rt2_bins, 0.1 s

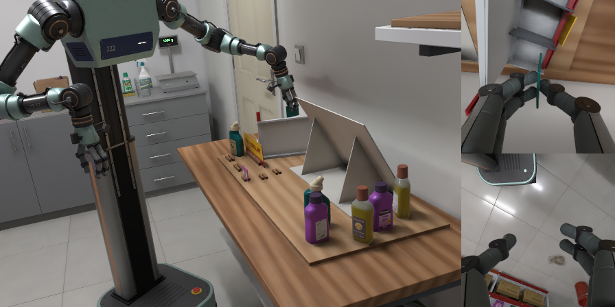R 233 -299 215, 0 0 -100, 100 0 0, 57, tips 0 -37 145, 12 36 146, -12 36 146. L 412 586 206, 15 19 -97, -84 54 -3, 0, tips 0 9 145, 12 -7 146, -12 -7 146. Base. Camera 1371 -967 667, -61 71 -34, 78 62 -10

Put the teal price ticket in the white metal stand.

0 128 128 128 128 128 128 140 128 128 128 128 128 128 128 128 128 125 139 113 129 128 112 255 128 128 128 128 128 128 128 128 128 128 128 128
